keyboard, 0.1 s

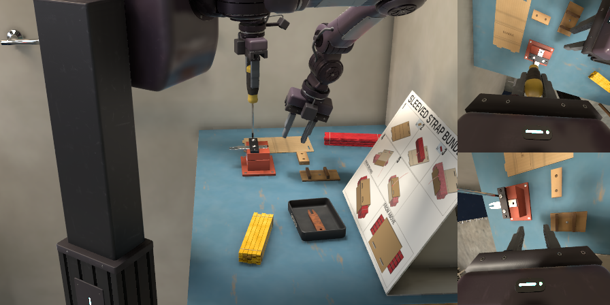R 158 589 1458, -32 93 20, 95 32 1, 40. L 52 467 1541, 0 100 0, 27 0 -96, 29. Base. Camera 707, -1 40 92, 100 2 0

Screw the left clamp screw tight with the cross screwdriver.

L> d1 f1 x29
